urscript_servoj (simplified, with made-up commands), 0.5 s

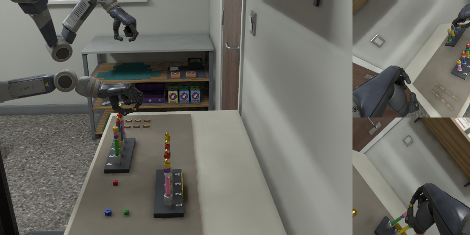R joints 18 -13 -31 106 -17 -27 -3, 493 -106 990, 55 -8 -83, 81 29 51, 2, tips 18 34 106, 19 57 107, 6 45 62, -10 42 56, -22 42 50. L joints 67 35 -39 114 51 -104 -20, 420 323 1120, 0 0 -100, -93 37 0, 14, tips 17 -27 107, 17 -67 107, 7 -43 74, -10 -40 66, -22 -39 60. Torso joints 729. Base. Camera 631 -1271 1462, -1 92 -39, 100 0 -3
right: servoj([0.3080, -0.2210, -0.5325, 1.8573, -0.2899, -0.4711, -0.0509])
right: rq_move(249)
right: set_thumb([0.018, 0.034, 0.106])
right: set_index([0.019, 0.057, 0.107])
right: set_middle([0.006, 0.045, 0.062])
right: set_ring([-0.010, 0.042, 0.056])
right: set_little([-0.022, 0.042, 0.050])
left: servoj([1.1759, 0.6114, -0.6891, 1.9916, 0.8822, -1.8122, -0.3490])
left: rq_move(218)
left: set_thumb([0.017, -0.027, 0.107])
left: set_index([0.017, -0.067, 0.107])
left: set_middle([0.007, -0.043, 0.074])
left: set_ring([-0.010, -0.040, 0.066])
left: set_little([-0.022, -0.039, 0.060])
set_torso([0.729])
set_base([0.000, 0.000, 0.0000])

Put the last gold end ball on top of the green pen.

right: servoj([0.2709, -0.1316, -0.5077, 1.9144, -0.0465, -0.9525, -0.1632])
right: rq_move(255)
right: set_thumb([0.019, 0.038, 0.104])
right: set_index([0.019, 0.054, 0.106])
right: set_middle([0.006, 0.045, 0.063])
left: rq_move(217)
left: set_little([-0.021, -0.039, 0.060])
set_base([0.000, 0.000, -0.0002])
